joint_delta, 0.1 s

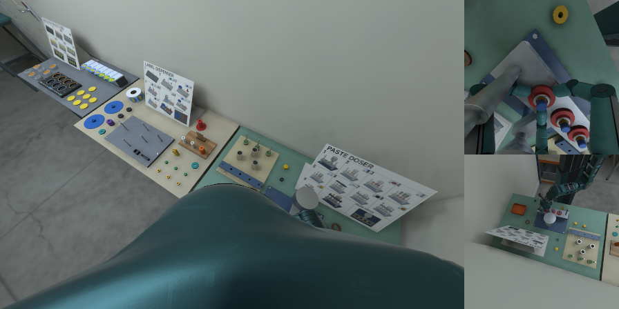R joints 82 -6 117 -17 -74 -156, 91 -322 85, 0 0 -100, 30 95 0, 40, tips 0 -28 136, 25 14 136, -24 14 136. Torso joints 772. Base. Camera 95 -8 842, 49 -6 -87, -12 -99 0

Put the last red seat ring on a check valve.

R497502504492489512503t500498499i502501499m498501499 B500500500
